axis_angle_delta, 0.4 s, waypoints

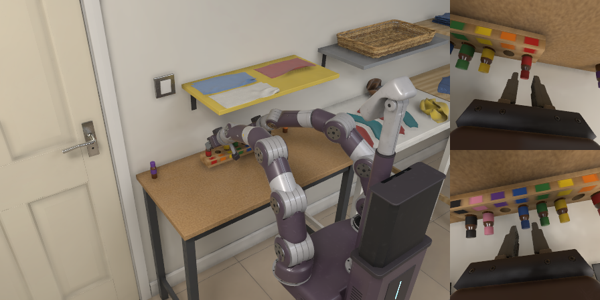R 652 -61 108, 77 1 -64, -1 100 1, 29. L 660 125 107, 76 0 -65, 0 100 1, 29. Base. Camera -606 872 1027, 71 -45 -54, -55 -84 -2

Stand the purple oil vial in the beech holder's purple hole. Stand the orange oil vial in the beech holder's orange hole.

right position: 0.0 -1.4 0.0; gripper: 3.2
left position: -0.1 0.8 0.0; rotation: -0.36 -0.56 0.75 0.6
base: 0.0 0.0 0.0
